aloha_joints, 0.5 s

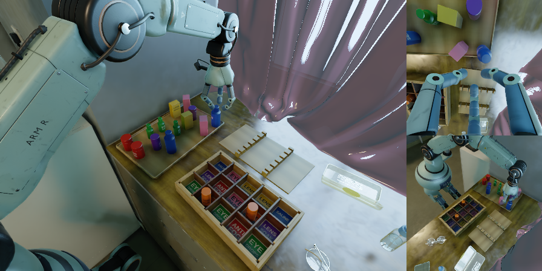R joints -3 41 60 -1 69 33, 615 31 132, 0 0 -100, 87 -50 0, 30, tips 0 -23 147, 20 11 146, -20 11 147. Torso joints 149. Base. Camera 102 -340 573, 55 48 -68, 64 -77 -3
[-0.050, 0.708, 1.041, -0.012, 1.199, 0.575, 0.21, 0.000, -0.023, 0.147, 0.020, 0.011, 0.146, -0.020, 0.011, 0.147, 0.149, 0.000, 0.000, 0.000]

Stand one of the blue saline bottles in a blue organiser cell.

[-0.093, 0.813, 0.861, -0.018, 1.267, 0.617, 0.21, 0.000, -0.023, 0.147, 0.020, 0.011, 0.146, -0.020, 0.011, 0.147, 0.149, 0.000, 0.000, 0.000]
